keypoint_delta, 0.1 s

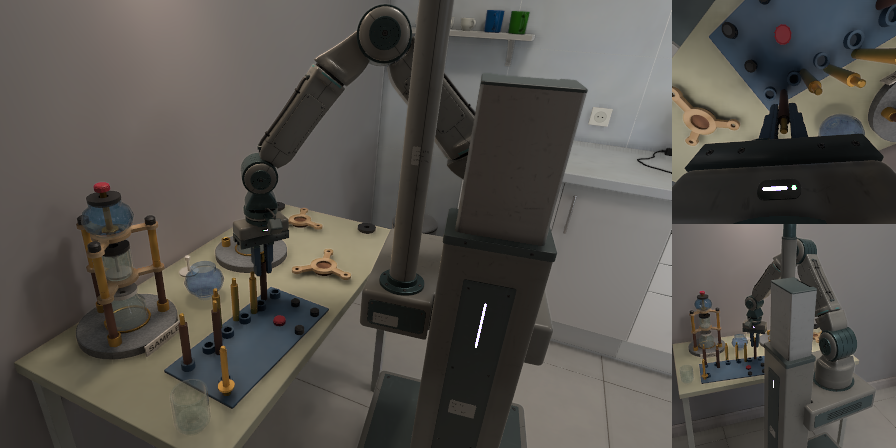R -142 533 860, 0 100 0, -84 0 -54, 14. Base. Camera 622, 2 44 90, 100 -4 0

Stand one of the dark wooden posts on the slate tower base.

R500494500488500492512500508 B500500500
